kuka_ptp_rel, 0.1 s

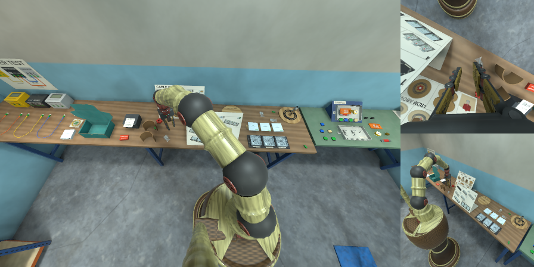R joints -38 34 36 57 0 54 9, 582 430 1056, -3 -2 -100, -47 88 0, 30. Torso joints 408. Base. Camera 45 201 1882, 50 1 -87, 3 -100 0

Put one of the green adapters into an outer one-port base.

PTP_REL {A1 -0.07, A2 1.85, A3 -0.04, A4 -1.01, A5 0.15, A6 -0.80, A7 -1.12}
